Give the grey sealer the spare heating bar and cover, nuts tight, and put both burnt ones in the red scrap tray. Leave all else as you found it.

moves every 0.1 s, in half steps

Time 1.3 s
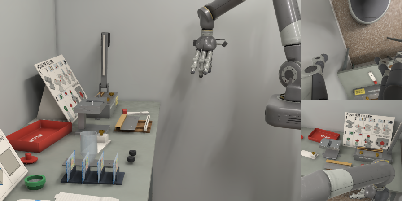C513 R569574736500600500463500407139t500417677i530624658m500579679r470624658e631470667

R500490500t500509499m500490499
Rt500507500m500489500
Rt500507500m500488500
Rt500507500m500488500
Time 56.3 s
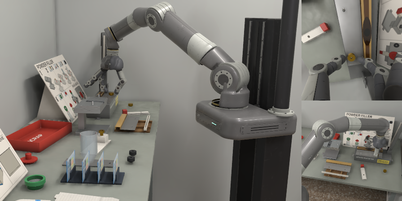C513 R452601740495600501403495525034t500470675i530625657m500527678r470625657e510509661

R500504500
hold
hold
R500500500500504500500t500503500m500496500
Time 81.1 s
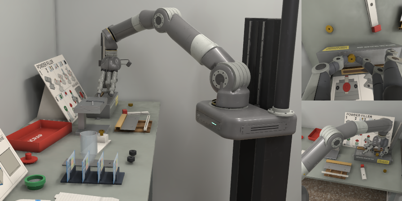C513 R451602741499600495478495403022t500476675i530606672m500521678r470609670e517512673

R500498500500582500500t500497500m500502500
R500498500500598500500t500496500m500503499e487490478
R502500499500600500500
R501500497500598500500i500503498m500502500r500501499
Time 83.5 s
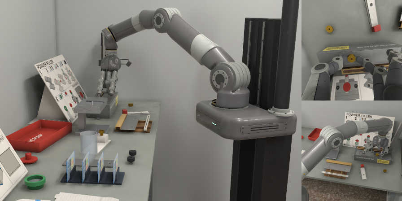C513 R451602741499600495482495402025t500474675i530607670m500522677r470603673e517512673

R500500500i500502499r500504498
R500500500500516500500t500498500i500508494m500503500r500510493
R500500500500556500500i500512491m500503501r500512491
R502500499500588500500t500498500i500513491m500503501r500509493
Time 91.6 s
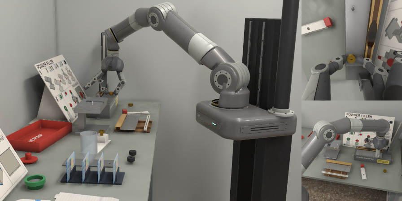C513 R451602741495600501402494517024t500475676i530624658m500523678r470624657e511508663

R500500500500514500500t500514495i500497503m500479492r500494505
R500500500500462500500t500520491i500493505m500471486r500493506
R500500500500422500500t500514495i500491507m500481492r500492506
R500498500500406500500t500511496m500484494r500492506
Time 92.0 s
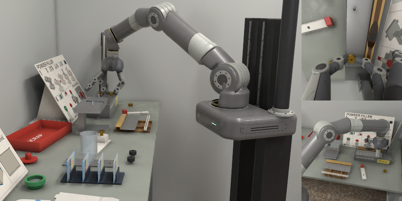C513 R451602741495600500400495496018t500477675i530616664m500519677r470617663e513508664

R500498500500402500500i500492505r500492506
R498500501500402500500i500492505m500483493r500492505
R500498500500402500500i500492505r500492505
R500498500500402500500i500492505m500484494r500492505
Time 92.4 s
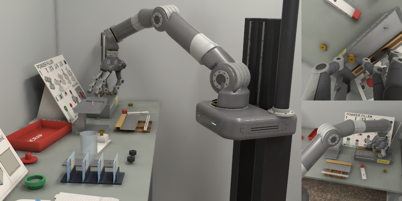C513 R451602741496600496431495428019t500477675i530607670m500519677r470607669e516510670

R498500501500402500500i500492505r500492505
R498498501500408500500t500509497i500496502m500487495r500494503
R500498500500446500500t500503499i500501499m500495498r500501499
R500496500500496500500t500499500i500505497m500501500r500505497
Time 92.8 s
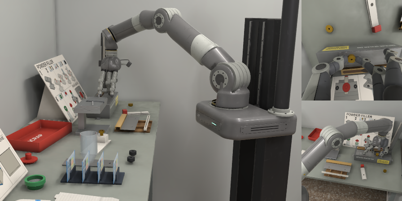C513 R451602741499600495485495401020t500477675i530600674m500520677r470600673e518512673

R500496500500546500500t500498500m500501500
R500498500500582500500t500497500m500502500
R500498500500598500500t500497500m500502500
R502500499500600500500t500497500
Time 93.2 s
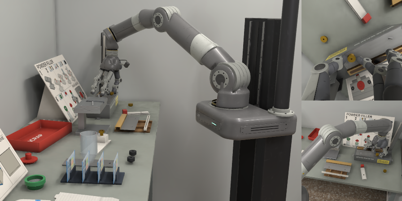C513 R451602741497600496437495422026t500474675i530605672m500523677r470605671e516511671

R502500499500598500500t500498500i500504498m500502500r500504498
R502500499500598500500i500511492m500503500r500511493
R499500498500598500500t500504501i500519486m500497501r500518487
R499500498500598500500
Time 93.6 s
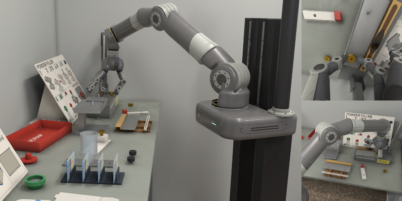C513 R451602741495600499403495478029t500472675i530612667m500525677r470613667e514508666

R500500500500586500500t500504500e478498473
R502502499t500504499i500502498m500494498r500502498
R499502498500492500500t500502500i500501499m500499500r500501499
R500502500500446500500t500502500r500501499
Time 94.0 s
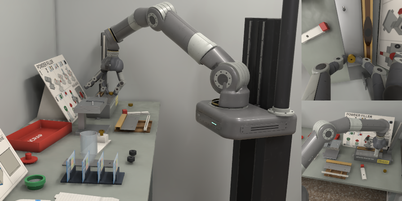C513 R451602741495600501403495524022t500476676i530623658m500520678r470623658e511508663

R500500500500414500500t500502500i500503497
R501500502500402500500
R501500502500400500500t500503499
R498500501500402500500t500503499m500499499
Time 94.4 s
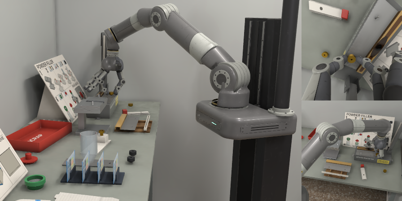C513 R452602741496600497413495452023t500476676i530623659m500522679r470624657e515509668

R498500501500402500500
R498500501500402500500t500503499m500498499
R500500500500402500500
R500498500500420500500t500496499m500505499
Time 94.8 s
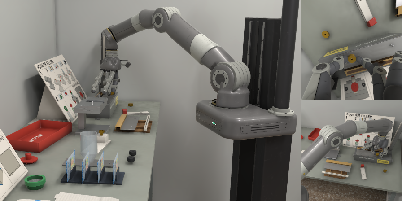C513 R451602741499600495470495405022t500477676i530623659m500522678r470624657e517512672

R500496500500468500500t500495499m500506499
R499496498500502500500t500494499m500506499
R499498498500508500500t500496500m500502500
R500500500m500500501
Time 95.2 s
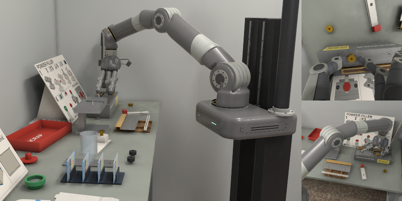C513 R451602741499600495482495402033t500471675i530623659m500528677r470624657e517512673

Rt500499501
hold
R502500499500516500500
R502502499500554500500
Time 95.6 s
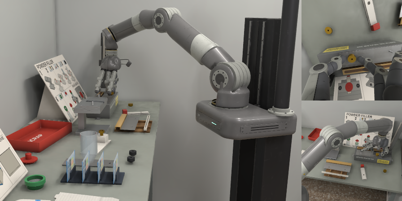C513 R452602741499600495471495404034t500470676i530623659m500527678r470624657e517512673

R501502497500584500500
R500500500500594500500
R502500499500596500500
R500502500500596500500
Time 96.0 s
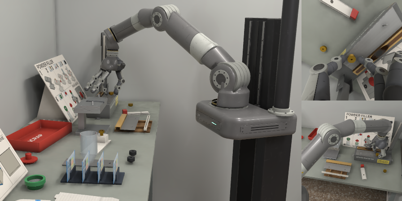C513 R451602741496600497420495440033t500470676i530623659m500527678r470624657e516510669

R502504499500580500500t500505500i500502498m500495500
R500504500500542500500
Rt500505500m500495500
Rt500505500m500495500
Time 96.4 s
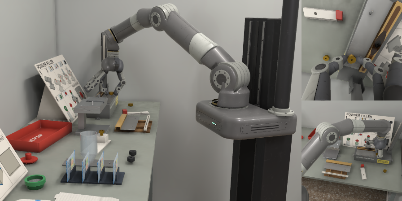C513 R451603741495600498404495474025t500475676i530622660m500523678r470624657e514509667

Rt500507498i500502498m500489497r500499501
Rt500518493i500499501m500473488r500494505
R500500500500496500500t500526488i500495504m500462479r500493506
R500500500500484500500t500522490i500492506m500468483r500492506
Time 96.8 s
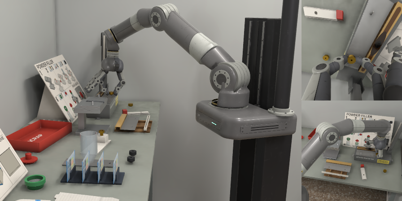C513 R451603741495600498405495471018t500478675i530618663m500519677r470619662e514509667

R502500499500480500500t500521491i500491506m500469485r500492506
R502500499500488500500i500492506m500470486r500492506
R500496500i500492505r500492505
R500494500i500492505r500492505
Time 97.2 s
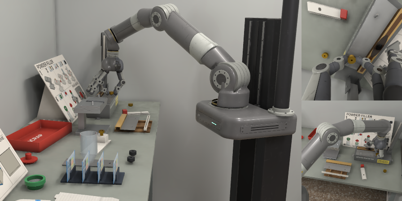C513 R452603741495600498407495463018t500478675i530607670m500519677r470609669e515509668

R500494500t500520492i500495503r500492505
R499494498i500494503r500492505
R499494498r500492505
R500494500
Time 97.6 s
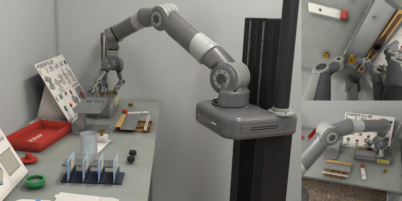C513 R451602741495600498407495463018t500478675i530601674m500519677r470600675e515509667

R500494500i500496502r500497501
Ri500496502r500499500
hold
Ri500497501r500498501
hold
R502494499
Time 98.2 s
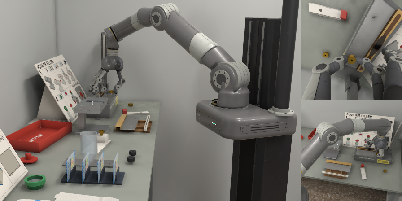C513 R451601741495600498407495463018t500478675i530595676m500519677r470597676e515509667

R502480499
R512470505502492499500
R532476515502474499500
R557490525500456500500
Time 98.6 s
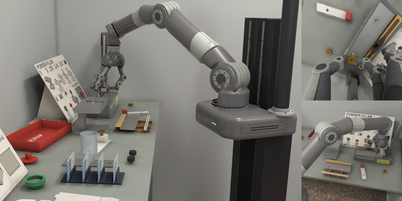C513 R453597741496600498409495458018t500478675i530595676m500519677r470596676e517506667

R581504538500438500500
R596512544502426499500
R597526547501422497500
R589542547501426497500
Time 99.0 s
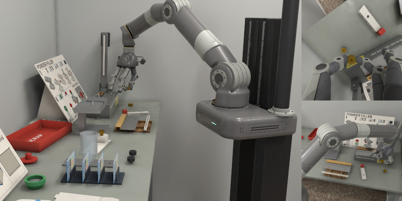C513 R472598750497600497440496420018t500478675i530595676m500519677r470596676e528503674

R570566546502438499500i500499500m500471487r500499500
R550572538502452499500
R530564528502464499500
R513546518502476499500
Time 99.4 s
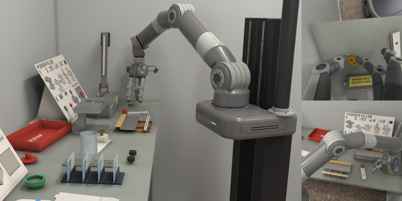C513 R486614760500600497484497401018t500478675i530594676m500519677r470595676e533509682

R506532508502490499500
R503522501
R500518500501500502500e493506499
R500514500t500512496m500482493
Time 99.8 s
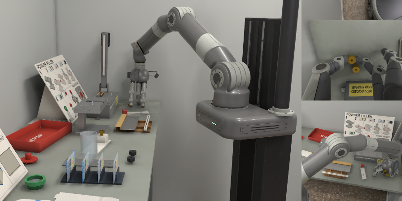C513 R487620761499600498488498401018t500478675i530594676m500519677r470595676e533511684

R500508500t500502499m500497499
Rt500499500m500501500
Rt500497500m500502500
Rt500496500m500502500
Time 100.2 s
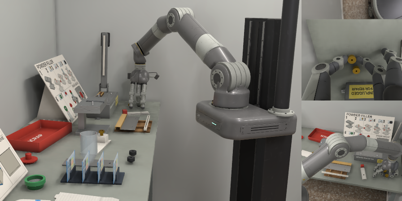C513 R487621761499600498488498401023t500476675i530594676m500522678r470595676e532512684

Rt500495500i500506498m500504499r500505497
Rt500494501i500515492m500505500r500516491
Rt500494500i500517491r500520488
Rt500494501i500516490r500519488
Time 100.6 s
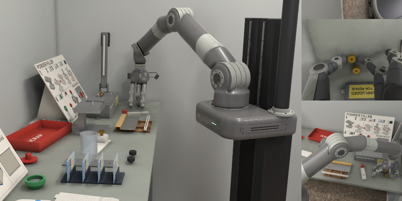C513 R487621761499600498488498401033t500471675i530607670m500527678r470608669e532512684

Ri500515490r500515490
Ri500512491
Ri500508493r500506495
hold
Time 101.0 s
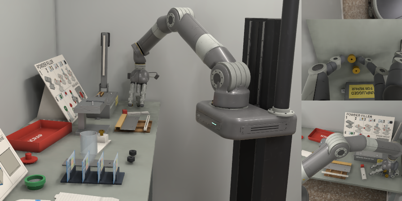C513 R487621761499600498488498401036t500468676i530622660m500527678r470623659e532512684

Ri500503497
Rt500499500i500503497
R500494500i500503497
R500480500i500503497
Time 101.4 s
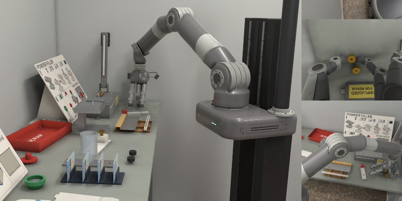C513 R487620761499600498488498401037t500468676i530620661m500527678r470624657e532511684

R500464500t500502500i500503497
R500456500t500503500i500503497
R500454500
R500458500i500503497
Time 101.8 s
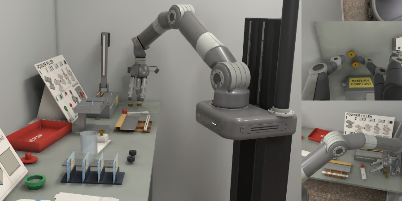C513 R487612761499600498488498401035t500470676i530618663m500527678r470625657e533508682

R500466500i500503497
R499482498
R500496500
Ri500506495
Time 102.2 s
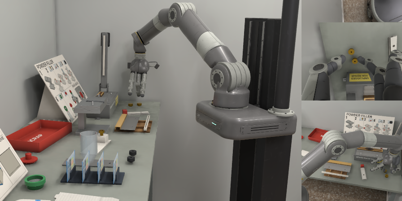C513 R487607761499600498488498401034t500470676i530616665m500527678r470625657e534506681

Ri500506495
Rt500498501i500505496m500502501
Rt500486505i500505496m500515504
Rt500464506i500505496m500536505
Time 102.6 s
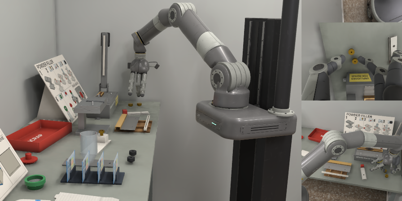C513 R487607761499600498488498401036t500469676i530619662m500529679r470625657e534507681

Rt500450502i500505496m500552501
Rt500454497m500547496
Rm500529494
Rt500483495
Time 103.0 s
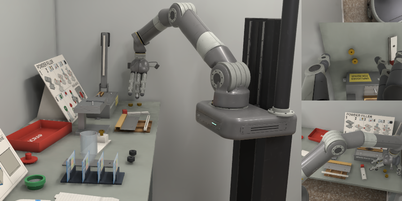C513 R487607761499600498488498401146t500417679i530624658m500586680r470625657e534507681

Rt500490496
hold
R498496496500506500500t500503499m500493500
R496490491500520500500t500511499m500488500
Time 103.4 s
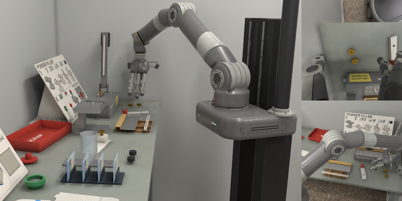C513 R487607761499600498488498401152t500409676i530624657m500590678r470625657e534506681

R492482484500540500500t500511500m500488500
R490472476500560500500t500510499m500489499
R487466469500574500500t500507500m500489500
R483468466499584498500t500507500m500488500
